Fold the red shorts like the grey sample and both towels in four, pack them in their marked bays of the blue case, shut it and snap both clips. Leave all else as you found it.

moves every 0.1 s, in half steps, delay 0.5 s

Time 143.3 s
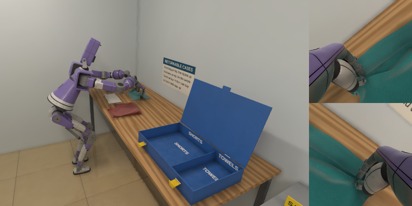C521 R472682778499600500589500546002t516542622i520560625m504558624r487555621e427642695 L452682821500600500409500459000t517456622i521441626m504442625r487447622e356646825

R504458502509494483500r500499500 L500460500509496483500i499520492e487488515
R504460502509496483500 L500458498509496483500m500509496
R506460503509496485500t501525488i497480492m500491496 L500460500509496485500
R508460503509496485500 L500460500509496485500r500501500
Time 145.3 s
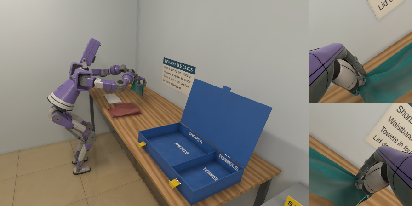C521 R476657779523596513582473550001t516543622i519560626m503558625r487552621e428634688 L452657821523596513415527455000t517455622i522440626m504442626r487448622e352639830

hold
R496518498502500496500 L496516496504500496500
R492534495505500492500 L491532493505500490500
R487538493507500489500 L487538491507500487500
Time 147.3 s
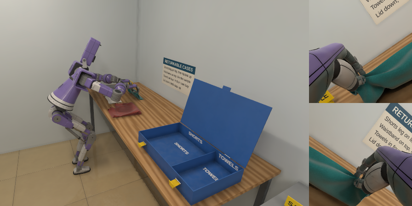C521 R460674770548584527571445544001t519544622i525560626m505559626r487552621e423651670 L436674812548584527426555461000t516455622i520440626m504442626r487448622e335656834

R475524484 L473524486
R475526484502500496500 L473524486502500496500
R473526486502500496500 L475524484504498496500
R473524486501500494500 L475524484504498496500
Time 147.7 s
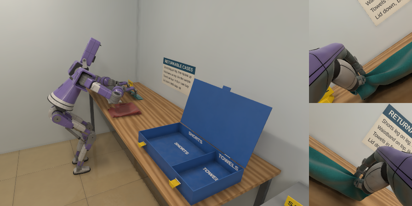C521 R455680767553579530568439542000t519544622i525560626m505559626r487552621e421655667 L431680809553579530429561464000t516455622i520439626m504442626r487448622e330662834

R475520486504500496500 L477522486502500496500
R485514491502500498500 L483516491
R496506496 L494506497
hold
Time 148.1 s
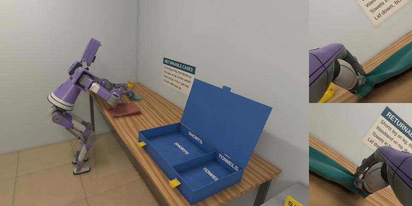C521 R449685764555577532566436541000t519544622i525560626m505559626r487552621e418660664 L425685806555577532432564465000t516455622i520439626m504442626r487448622e326664833

hold
hold
hold
Rt500521489i495480492m500490495 Lt502480490i500520492
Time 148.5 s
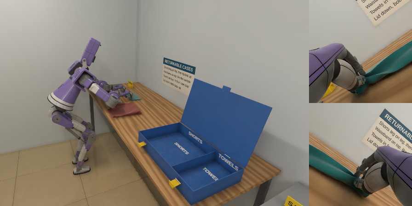C521 R445688762557575533564434540000t519544622i525560626m505559626r487552621e415663661 L421688803557575533433566465000t516454622i520439626m504442626r487448622e322668832

Rt498511496i496486496m500493497r500502500 Lt501491496i500514495m500506497r500498500
Rt497496501i497495498m500498499r500506500 Lt499505501i500505498m500501499r500494500
R498500500t498491502i499498499m500500499r500507500 Lt498510502i499502499m500499499r500493499
Rt498490502i499497498 Lt498511503
Rt498493501i499498499 Lt498508502
Rt499493501i499501500m500502500r500503500 L498500500t499508501i500498500m500498500r500497500
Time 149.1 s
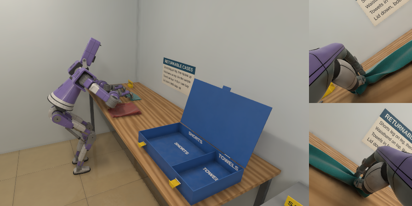C521 R445689762557575532564434540000t518544622i524561626m505559626r487552621e415663661 L421688803557575533433566465000t516455622i521439626m504442626r487448622e322668832

Rt500498500i500502500 Lt499506500
R498498500t500498499i500505500m500504500r500504500 Lt500504500i500496500m500496500r500496500
Rt500499499 L498498500t501500500
R498498498t500497500i500505500m500504500r500504500 Lt501501500i500496500m500496501r500496500
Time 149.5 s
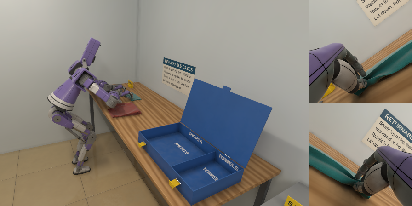C521 R445689762557575532564434540007t516536624i521559626m504558625r487558621e415663661 L421688803557575533433566465006t515463624i521442625m504442625r487442621e322668832

R498498498m500503500 Li500497500
R496498498t500496500i500504500m500504500r500504500 L498498498t500503500i500496500m500496500r500496500
R494498497500500502500m500503500 L494498497i500497500
R489496493498500504500t500496500i500504500m500504500r500504500e504490496 L487498493498500502500t500504500i500496500m500496500r500496500
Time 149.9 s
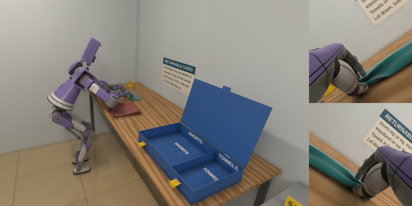C521 R445688762557575532564434540014t515532625i521560625m504561625r487562621e415663661 L421688803557575533433566465016t514471625i521439625m504439625r487439621e322668832

R481496488496500504500m500503500 L481496488498500504500i500497500m500497500
R473494484496500504500t500496500i500504500m500504500r500504500 L475494484497500506500t500504500i500496500m500496500r500496500
R468496483497500506500m500503500 L468494483497500506500i500497500e494496504
R475496486 L475496486
